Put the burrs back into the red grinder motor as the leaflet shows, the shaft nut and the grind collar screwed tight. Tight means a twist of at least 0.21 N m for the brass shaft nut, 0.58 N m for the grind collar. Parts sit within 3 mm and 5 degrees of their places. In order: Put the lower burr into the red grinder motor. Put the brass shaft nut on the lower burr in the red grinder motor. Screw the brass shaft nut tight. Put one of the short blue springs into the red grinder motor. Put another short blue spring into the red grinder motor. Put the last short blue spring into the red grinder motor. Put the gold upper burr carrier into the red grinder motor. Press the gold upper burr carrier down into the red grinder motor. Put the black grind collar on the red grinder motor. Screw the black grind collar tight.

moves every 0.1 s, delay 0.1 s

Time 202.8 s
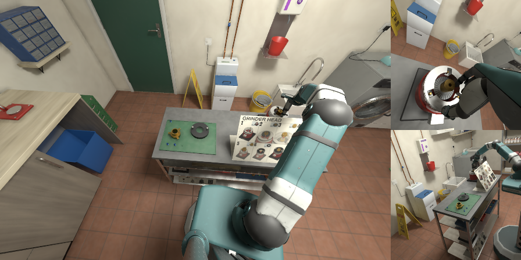C556 R642658395489598484554520582033t515513624i515580625m506544574e589569309

R471501502500496500500i500501500
R485498484500499500500i501503500
R505499478500503500500
R523501482500505500500
R530501488500505500500i497493500
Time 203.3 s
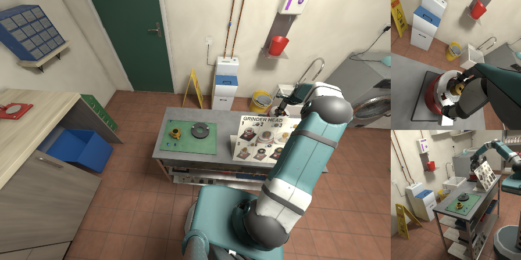C556 R637658393490598484552519583038t515513624i519589625m506544574e587566307

R522501504499502501500i495487500
R503501521499499501500i498486500
R480501520500496500500i500497500
R471501502500496500500i500501500
R485498483501499500500i500503500
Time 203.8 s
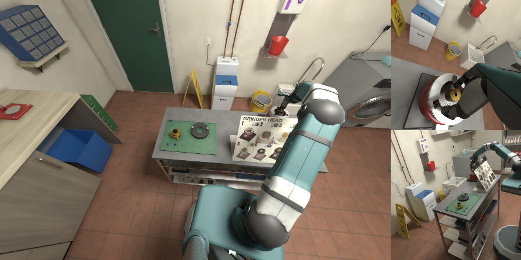C556 R637659398489598483552520583032t515513624i515577625m506544574e589572310

R505498478500503500500
R523501482500505500500
R531501488499505500500i498493500
R522501504499502501500i496487500
R506500522500499500500i498486500
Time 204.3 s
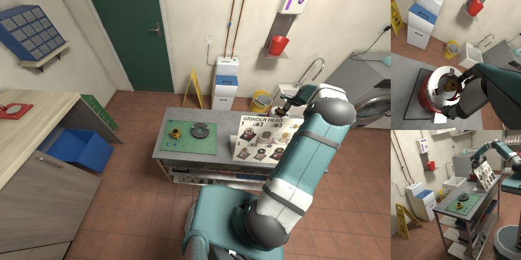C556 R642659392489598483555520581036t515513624i516584625m506544574e588567307

R496501524500498500500i499497500
Ri500502500
hold
hold
Ri501503500
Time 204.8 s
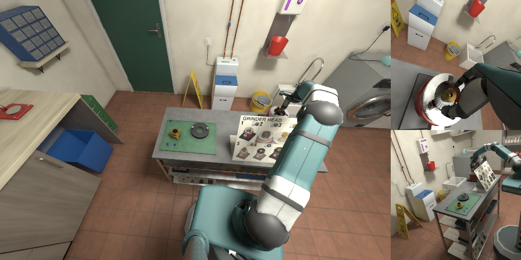C556 R642659399489598483553520582033t515513624i515579625m506544574e590574312

hold
R492500498500499500500
R475500495500497500500
R475500489
R493499481500501500500i499499500
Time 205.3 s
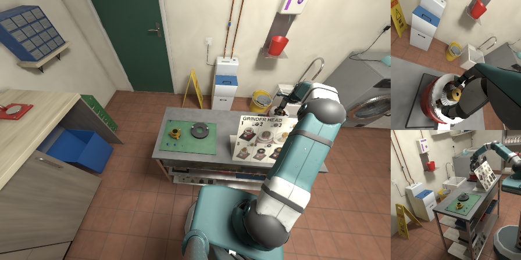C556 R635659397490598483551520584034t515513624i516581625m506544574e588570310

R515500480500504500500
R528501485500505500500i498497500
R529501496i495492500
R515501514499500501500i496486500
R492500523499497500500
